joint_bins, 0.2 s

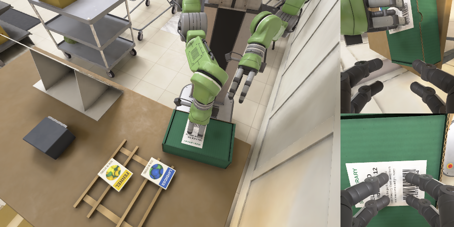R joints -20 12 58 35 47 -131 -112, 563 -23 868, 2 0 -100, -100 0 -2, 22, tips 19 -19 146, 18 19 146, -18 20 147, -18 -19 146. L joints -25 -53 56 116 8 -79 33, 456 85 963, 80 -12 -59, -56 19 -80, 40, tips 18 28 147, 18 -28 147, -18 -28 147, -18 28 147. Torso joints 678. Base. Camera 899 -25 1460, -52 -16 -84, -29 96 0

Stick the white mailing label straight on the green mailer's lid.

128 127 135 126 132 121 132 45 128 128 129 128 128 128 128 128 128 128 128 128 128 128 128 128 128 128 128 81 128 128 128 128 128 128 128 128 128 128 128 128 128 128 128 128
